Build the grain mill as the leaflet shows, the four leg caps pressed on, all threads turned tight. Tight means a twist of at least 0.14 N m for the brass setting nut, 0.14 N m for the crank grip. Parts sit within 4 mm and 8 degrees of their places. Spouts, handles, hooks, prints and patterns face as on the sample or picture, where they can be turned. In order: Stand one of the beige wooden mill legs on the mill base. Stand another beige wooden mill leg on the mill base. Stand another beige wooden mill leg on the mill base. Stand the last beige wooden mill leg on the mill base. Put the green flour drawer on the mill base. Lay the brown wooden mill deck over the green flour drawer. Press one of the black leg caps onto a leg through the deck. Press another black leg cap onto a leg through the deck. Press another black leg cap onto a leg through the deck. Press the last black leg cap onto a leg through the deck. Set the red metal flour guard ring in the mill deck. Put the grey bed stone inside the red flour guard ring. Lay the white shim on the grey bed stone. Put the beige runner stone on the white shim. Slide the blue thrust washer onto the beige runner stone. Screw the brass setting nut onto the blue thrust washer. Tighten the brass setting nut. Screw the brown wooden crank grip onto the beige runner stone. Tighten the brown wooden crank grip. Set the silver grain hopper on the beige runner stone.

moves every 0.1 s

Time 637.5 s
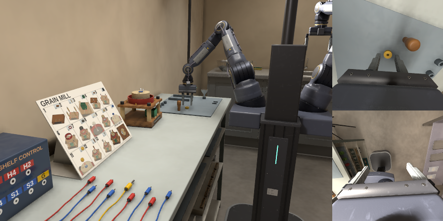C515 R723520663500600500594500466110e726467585 L535608683500600500401500513042e587491678

hold
hold
hold
L499499499
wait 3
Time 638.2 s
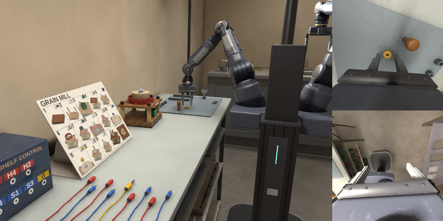C515 R723520663500600500594500466110e726467585 L535608683500600500401500513042e587491678

L500505498
L500511498
L500513498
L500511499
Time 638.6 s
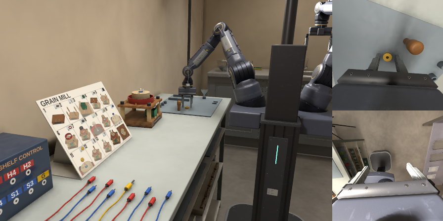C515 R723520663500600500594500466110e726467585 L534612683500600500401500513042e585493680

L500507499
hold
hold
L501499499500500500472
hold
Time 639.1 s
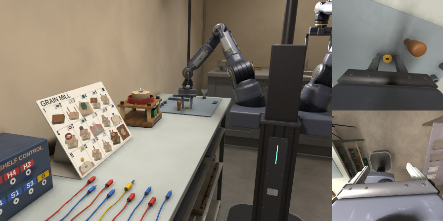C515 R723520663500600500594500466110e726467585 L534614683500600500401500513042e584494681

hold
hold
hold
hold
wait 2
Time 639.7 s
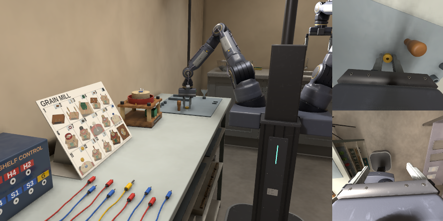C515 R723520663500600500594500466110e726467585 L535614683500600500401500513026e584494681

L500492499
L500483499
L500472498
L498463497
